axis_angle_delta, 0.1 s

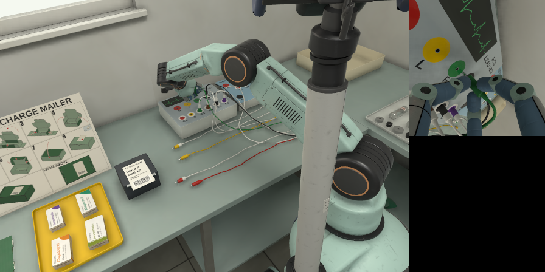R 697 48 126, 40 -61 -69, 32 -61 72, 11, tips 0 -17 147, 11 2 144, -12 2 144. Base. Camera -252 528 785, 67 -36 -65, -52 -85 -6

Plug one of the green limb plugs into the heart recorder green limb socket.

position: -0.2 -0.2 -0.9; rotation: -0.31 0.95 0.00 2.5; gripper: 0.0; thumb: 0.0 -0.1 0.0; index: -1.4 -0.1 -0.7; middle: 1.4 -0.1 -0.6
base: 0.0 0.0 0.0
